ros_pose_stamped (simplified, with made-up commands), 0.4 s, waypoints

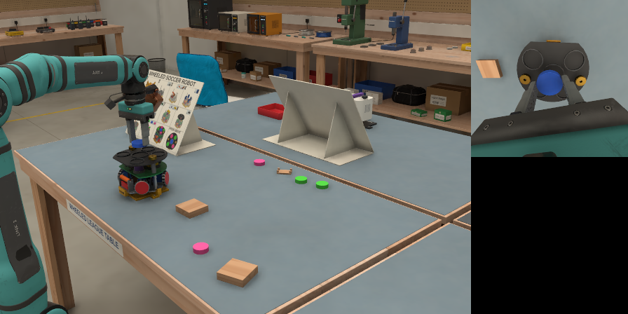R 506 263 177, 0 -1 -100, -32 95 -1, 48. Base. Camera -100 -1189 670, 52 78 -34, 82 -56 -4
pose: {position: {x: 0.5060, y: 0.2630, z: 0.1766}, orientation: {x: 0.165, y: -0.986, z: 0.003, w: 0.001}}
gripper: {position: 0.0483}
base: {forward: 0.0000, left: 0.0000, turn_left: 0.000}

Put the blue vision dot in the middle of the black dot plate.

pose: {position: {x: 0.5081, y: 0.2708, z: 0.1516}, orientation: {x: 0.164, y: -0.986, z: -0.001, w: 0.000}}
gripper: {position: 0.0384}
base: {forward: 0.0000, left: 0.0001, turn_left: 0.000}
